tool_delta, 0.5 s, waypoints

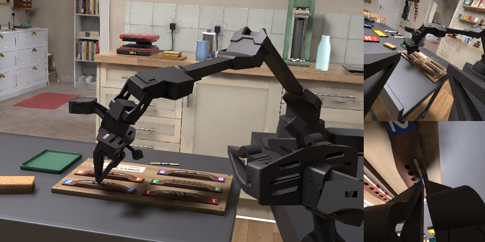R -148 344 883, -39 92 6, -15 0 -99, 2. L 105 177 578, -50 4 86, 86 -4 50, 66. Camera 382, 1 24 97, 100 -6 0

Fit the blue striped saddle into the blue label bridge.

R501500501500500500515 L500500500
